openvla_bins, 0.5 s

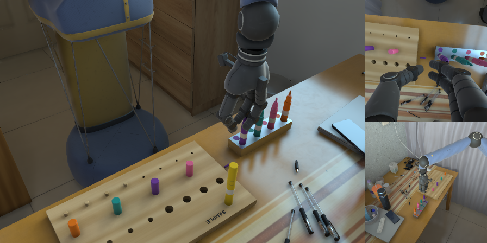R 135 2 849, -4 75 66, 79 -38 48, 11, tips 0 -18 177, 15 16 178, -15 16 178. Base. Camera 686, 0 -77 -64

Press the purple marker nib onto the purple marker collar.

125 142 134 123 182 173 19 128 128 128 128 128 128 128 128 128 128 128 128
